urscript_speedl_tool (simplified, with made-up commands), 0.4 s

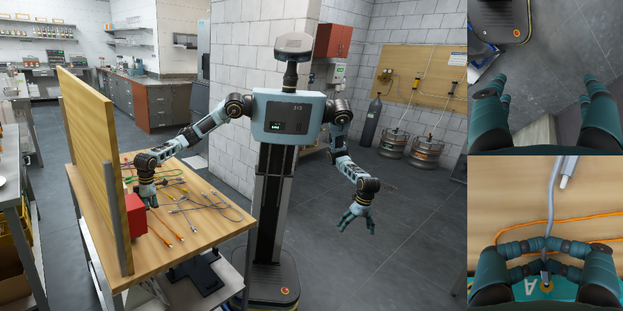R -332 652 906, -3 100 -2, 59 0 -81, 0, tips 19 -6 108, 19 7 109, -19 8 108, -19 -9 109. L 581 705 911, 0 100 0, 100 0 -6, 112, tips 19 66 131, 19 -66 131, -19 -66 131, -19 66 131. Base. Camera 1540, 2 39 92, 100 -5 0

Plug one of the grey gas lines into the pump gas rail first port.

right: speedl(in_tool([-0.020, 0.001, 0.010, 0.00, 0.00, 0.01]), a=5)
right: rq_move(255)
right: set_thumb([0.000, 0.000, 0.000])
right: set_index([0.000, 0.000, 0.000])
right: set_middle([0.000, 0.000, 0.000])
right: set_ring([0.000, 0.000, 0.000])
left: speedl(in_tool([0.000, 0.000, 0.000, 0.00, 0.00, 0.00]), a=5)
left: rq_move(0)
left: set_thumb([0.000, 0.000, 0.000])
left: set_index([0.000, 0.000, 0.000])
left: set_middle([0.000, 0.000, 0.000])
left: set_ring([0.000, 0.000, 0.000])
set_base([0.000, 0.000, 0.000])
